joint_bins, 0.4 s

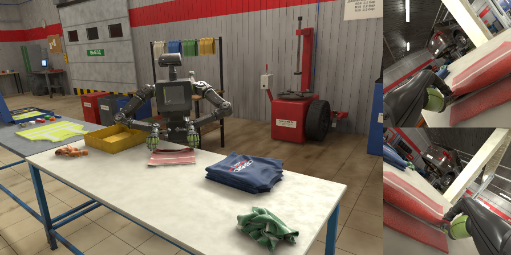R joints 46 42 -87 114 -28 -76 97, 512 -138 40, 62 -3 -78, 78 -3 62, 0, tips 17 38 125, 21 53 126, 9 52 127, -13 47 121, -27 49 109. L joints 62 36 -106 113 -20 -85 108, 514 113 39, 61 3 -79, -79 -5 -61, 0, tips 16 -38 124, 20 -54 126, 7 -53 127, -13 -47 122, -28 -49 109. Torso joints 406. Base. Camera 2331 126 729, -96 0 -29, 2 100 -6

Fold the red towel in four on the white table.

126 128 127 127 126 128 130 0 128 128 128 128 128 128 128 128 128 128 128 128 128 128 128 127 127 126 127 126 127 130 0 128 128 128 128 128 128 128 128 128 128 128 128 128 128 128 127 128 128 128
